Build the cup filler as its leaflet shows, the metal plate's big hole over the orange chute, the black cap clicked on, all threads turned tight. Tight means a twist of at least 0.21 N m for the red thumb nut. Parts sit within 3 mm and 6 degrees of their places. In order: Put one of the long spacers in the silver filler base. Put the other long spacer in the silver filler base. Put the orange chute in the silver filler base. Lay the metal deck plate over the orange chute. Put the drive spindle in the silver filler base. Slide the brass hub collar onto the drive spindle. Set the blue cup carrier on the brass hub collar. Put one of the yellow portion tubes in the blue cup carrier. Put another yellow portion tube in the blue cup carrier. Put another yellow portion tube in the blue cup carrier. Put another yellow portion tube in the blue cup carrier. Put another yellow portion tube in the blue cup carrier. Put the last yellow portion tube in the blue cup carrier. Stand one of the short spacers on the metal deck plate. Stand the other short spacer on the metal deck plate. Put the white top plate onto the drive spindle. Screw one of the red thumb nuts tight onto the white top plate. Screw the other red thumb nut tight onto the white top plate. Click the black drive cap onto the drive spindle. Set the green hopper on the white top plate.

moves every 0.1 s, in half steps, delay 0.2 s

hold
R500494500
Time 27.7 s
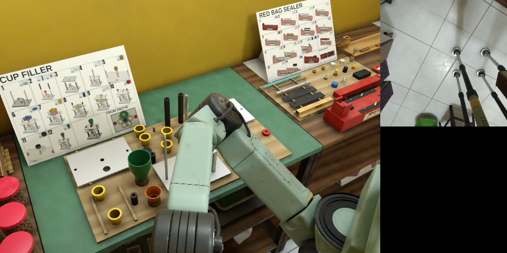C542 R501655303500600500554500584120e516621388

R500482500e500482500
R500470500e500468500
R500468500e500464500
R500478500e500476500
hold
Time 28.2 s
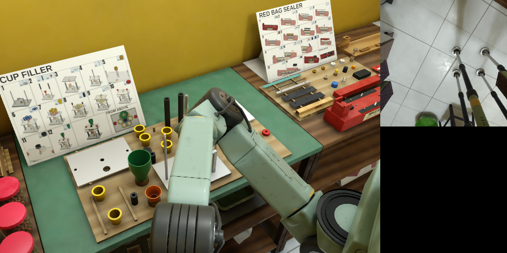C542 R501650303500600500554500584120e516617388

hold
hold
R500500500
hold
B501502497
B504506488
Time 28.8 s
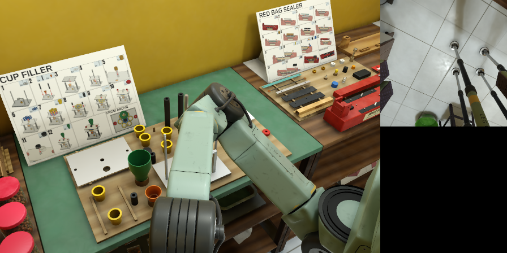C542 R501648303500600500554500584120e516614388

B509512475
B515519462
B520525451
B524530440
B527534432
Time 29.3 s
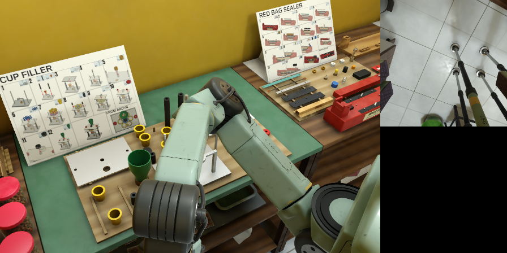C542 R494648311500600500561500580120e516614393

B530536426
B531537424
B531536425
B530536425
B528534430
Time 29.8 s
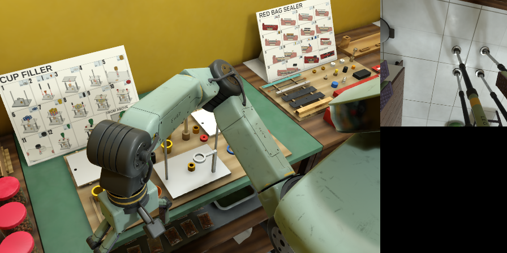C542 R477648338500600500579500562120e518614411

B525530438
B522527445
B516521458
B511515469
B506508482
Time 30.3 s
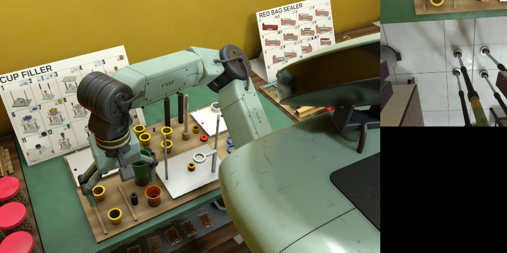C542 R467649366500600500591500542120e525614429

hold
hold
hold
hold
hold
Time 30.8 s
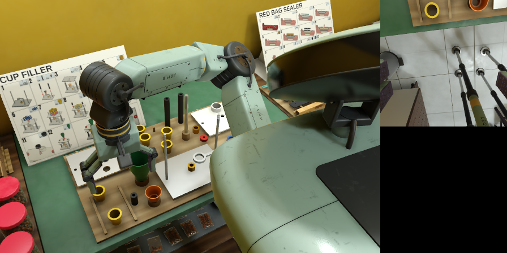C542 R467648372500600500593500538120e528614433

R513490511
R530482525
R552480544500498500500
R568484556500494500500
R578488565500492500500e584534526
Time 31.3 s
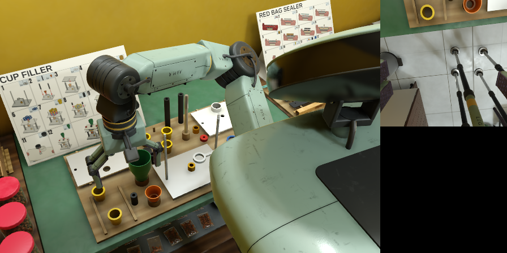C542 R471646375500600500592500538120e531615434

R579492567499492498500e609514511
R584494570501492498500e631496494
R583494566501492498500e633496484
R583494568499492498500e633496471
R581498569499492498500e633492457
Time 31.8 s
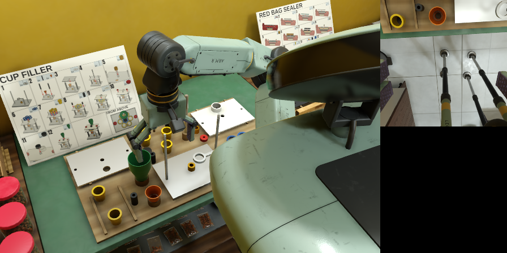C542 R491643392499600500590501544120e556620438

R581498567502492499500e622498453
R576498564502494499500e606500450
R560500552e582498452
R546504537e561494458
R524504518e530494475
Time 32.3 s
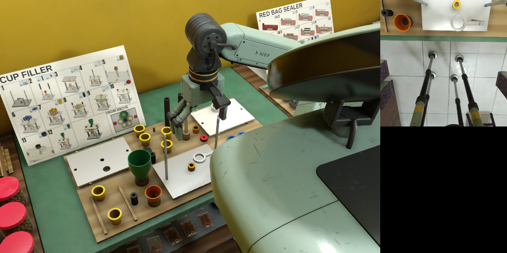C542 R511643410499600500587501550120e589620429

Re509494489
hold
hold
R493496519
R484492540500498500460
